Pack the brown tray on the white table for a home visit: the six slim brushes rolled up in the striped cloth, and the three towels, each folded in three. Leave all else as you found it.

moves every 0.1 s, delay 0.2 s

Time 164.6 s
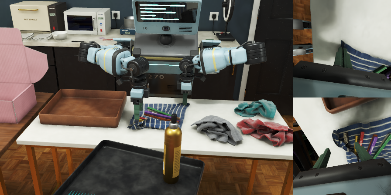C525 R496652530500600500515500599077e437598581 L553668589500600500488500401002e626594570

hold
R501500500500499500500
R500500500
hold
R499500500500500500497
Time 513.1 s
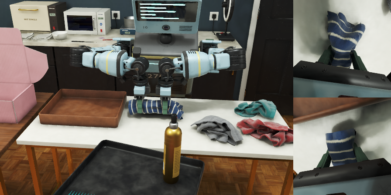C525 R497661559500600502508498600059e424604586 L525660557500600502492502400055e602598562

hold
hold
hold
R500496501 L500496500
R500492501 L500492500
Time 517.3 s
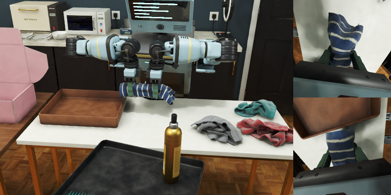C525 R485642566500600502515498599058e417596599 L514642561501600502485502401054e591590564

B496495485
B496495487
B497496488
L500499500 B497497491
B498498493
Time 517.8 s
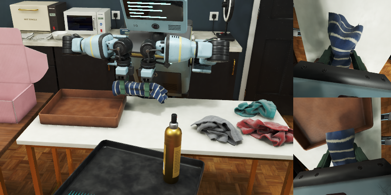C525 R477642571501600502521498598058e410596609 L505642565501600502479502402054e582590563

hold
B500499498
B499499498
B499499496
B498498494
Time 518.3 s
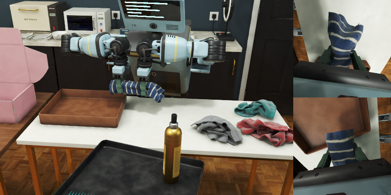C525 R474642573501600502523498597058e408596612 L502641567501600502477502403054e578590563

B497497491
B497496489
B496496487
B496495485
L500500500 B495495484
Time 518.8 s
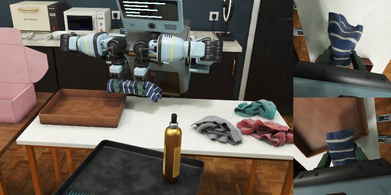C525 R470642576501600502526498597058e405596617 L498641569501600502474502403054e574590563

B495494483
B495494483
R500500500500500500497 B496494483
B496495484
B496495485
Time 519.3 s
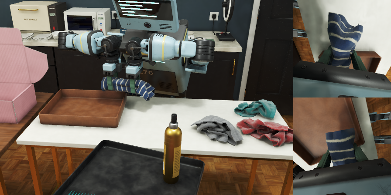C525 R462642583501600502532498595058e399596628 L489641574501600502468502405054e565590564

B496496487
B496496488
B497497490
B498497492
B498498495
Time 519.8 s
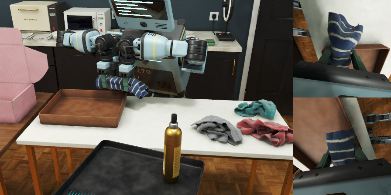C525 R455642590501600502537498593058e395596637 L482641579501600502463502407054e557590565

hold
B500500498
R501499500 L500500499500500501500 B499499496
B498497493
B497496490
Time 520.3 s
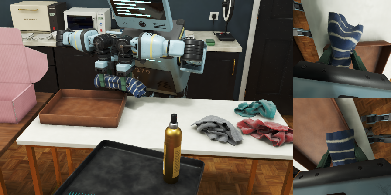C525 R453642592501600502538498592058e394596641 L479641581501600502462502408054e554590565

B496496487
L500500500 B496495485
B496495485
B495495484
B495495484
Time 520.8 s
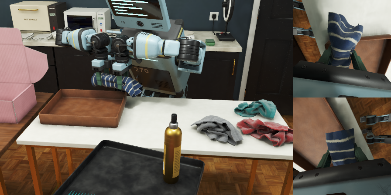C525 R448642597501600502542498591058e391596648 L474641585501600502458502409054e549590566

B496495486
B497496488
B497496490
B498497493
B499499496
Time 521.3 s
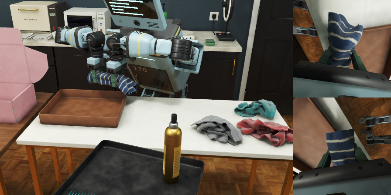C525 R441642605501600502547498588058e388596658 L467641591501600502453502412054e541590568

hold
hold
hold
hold
hold
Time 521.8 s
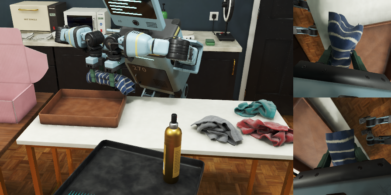C525 R440642606501600502548498587058e387596661 L465641593501600502452502412054e539590569

hold
hold
L500500500500500500497
R499500499 L499500499
R498500497500499500500 L498500498500499500500
R495500494500498500500 L497501496500497500500
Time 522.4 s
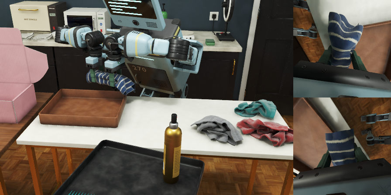C525 R440642606501600502548498588058e387596661 L465641593501600502452502413054e539590569

R493500490500496500500 L495501493500496500500
R490501485499495500500 L492501490500495500500
R487501482499494500500 L490501487500494500500
R485501479500493501500 L488501486500493500500
R484501478500493501500 L487502484500492500500
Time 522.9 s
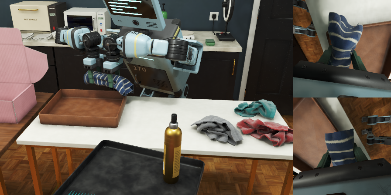C525 R437643602501600502544497590058e387598660 L463642590501600502456502410054e537590569

R484502477499492500500e505501493 L487502484500492500500
R483501477499492500500 L487502484500492500500
R484501477499492501500 L487503485500492500500e489501504
R485503478499493501500 L488504485500492500500e490500504
R487505480499494500500 L490505487500493500500
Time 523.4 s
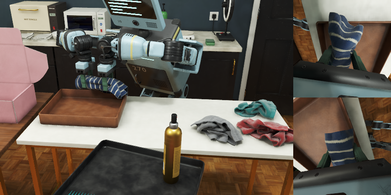C525 R428644590501600503530497595058e390599655 L456643582500600502469502405054e532593570

R490508483500494500500 L492508488500494500500
R492511485500495501500 L494511489500495500500
R494513487499496501500 L496513491500495500500
R496514488499496500500 L497515492499495500500
R496515490499496500500 L498515493499496500500
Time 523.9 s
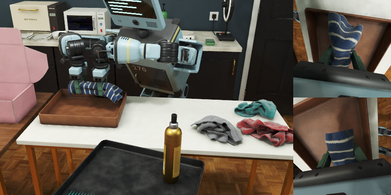C525 R422647580501600503519497598058e394602650 L450646575500600502481502402054e528595571

R497515492499497500500 L498515495500497500500
R497514495500498500500 L498514498500497500500
R498512499500498500500 L498513501
R498511502 L499512504500498500500
R498510506 L499510506e497500501
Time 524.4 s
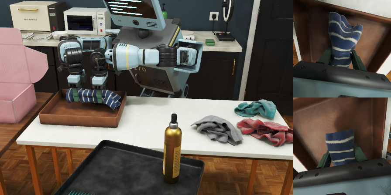C525 R420655575501600503513497599058e395607647 L449654572500600502487502401053e526599570

R498509508 L499509509
R498508510e492502508 L498508510
R498507511e492498509 L499508511
R499507512e491502510 L499508512
R499507512e491504510 L499507512
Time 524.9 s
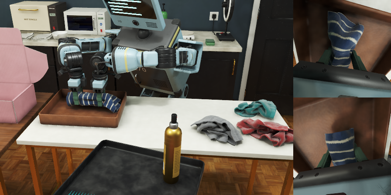C525 R419661579501600503511497599058e392609650 L448660576500600502489502401053e525600571

R498507512e492502509 L498506511
R498506511e493502508 L498505511
R499505511 L499505511
R499505511 L499505511
R499503510 L499504510
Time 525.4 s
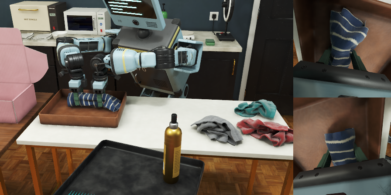C525 R419665585501600502511498599058e388610655 L447664582500600502489502401053e524601571

R500503509 L499504509
R500503508 L499503508
R500503506 L499503507
R500502505 L499502505
R500501504 L500501503
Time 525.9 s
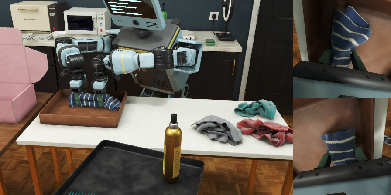C525 R418667590501600502512497599058e385612659 L447666587500600502489502401053e523602572

L500501502
hold
hold
hold
hold
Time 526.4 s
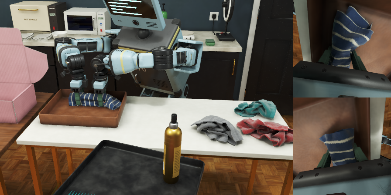C525 R418667592501600503512497599058e384612660 L447667589500600502489502401053e522602572

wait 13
R499500500 L499500500
R497500500 L497500500
R495500501 L495500501
R493500501 L493500501
R492500500 L492501500
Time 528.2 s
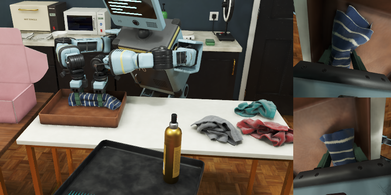C525 R418668592501600503511497599058e384612660 L446667589500600502489502401053e522602572

R492500500 L491501500
R492499501 L491501501
R492499501 L492501501
R493500500 L493501500
R494501500 L494501500
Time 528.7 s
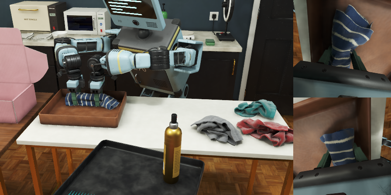C525 R414668592501600503511497599058e383613662 L442667589500600502489502401053e518603574

R495501500 L495502500
R496501500499500501500 L496502500
L498502500
R499500500500500500500 L499502500
L499502500
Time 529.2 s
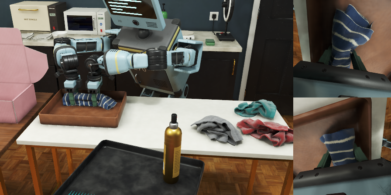C525 R411668592500600502511498599058e382613663 L439667589500600502489502401053e515604576

hold
hold
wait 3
R500499500500500500505 L500501500500500500505
R500499499500500500512 L500500499500500500512
hold
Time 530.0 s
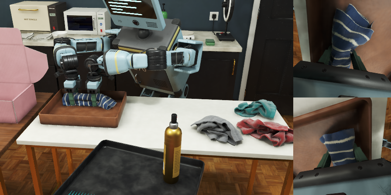C525 R410668592500600502511498599057e382613663 L439667589500600502489501401053e515604576

R500499499500500500506 L500498498500500500506
R500499498 L500497498
R500499498500500500508 L500498498500500500508
R499500498 L500499498
hold
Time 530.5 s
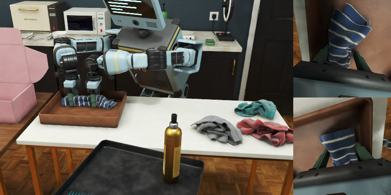C525 R410668591500600502511498599082e382613662 L439666588500600501489501401078e515604576

R500500499 L500500499
hold
hold
hold
R500498500 L500498500
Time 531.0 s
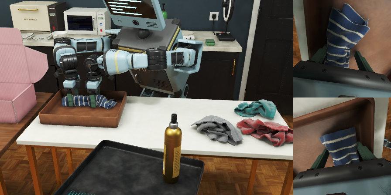C525 R410667591500600502511498599083e383613662 L439666588500600501489501401079e515604576

R500496500 L500496500
R500493500e501494499 L500493500
R500491500e501491500 L500490500
R500487500 L500487500
R500486501 L499485500
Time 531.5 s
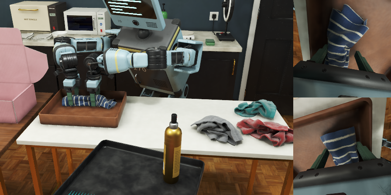C525 R410665591500600502511498599083e383612662 L439664588500600501489501401079e515604576

R500485500 L500485500e500489503
R500484500 L500485500
R502484500 L501484500
R503483500 L503483500
R506481500 L507481500
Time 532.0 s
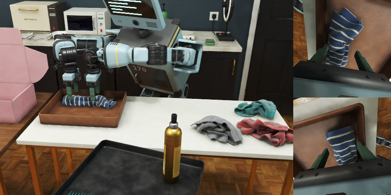C525 R410657591500600502511498599083e383608662 L439656588500600501489501401079e515599577

R510479501 L510479501501500500500
R514478501 L513477501
R516477501 L515476501
R515479501 L515479501e513485498
R512482501 L513482501
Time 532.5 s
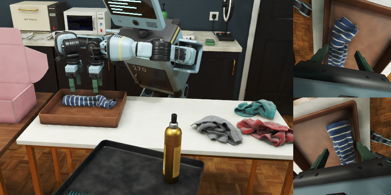C525 R415646591500600502511498599083e385603661 L444645588500600502489502401079e520594576

R509487501e505490497 L509487501
R505492500 L505492500
R502496500 L502497500
R501499500
hold
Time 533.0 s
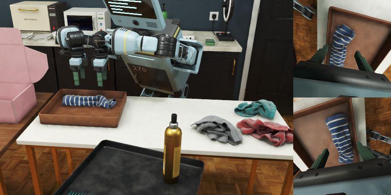C525 R420639591500600502511498599083e388598659 L449637588500600502489502401079e525589575

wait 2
B500503502
B501507506
B502511511
L501500499 B502516516
B503521520
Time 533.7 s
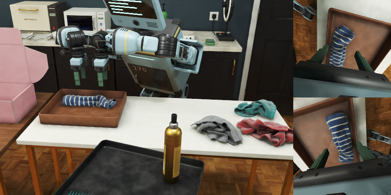C525 R422639590500600502510498599083e389598657 L450637587500600502489502401079e527589574

B503525523
B503528527
B504531530
B504534532
B504536533
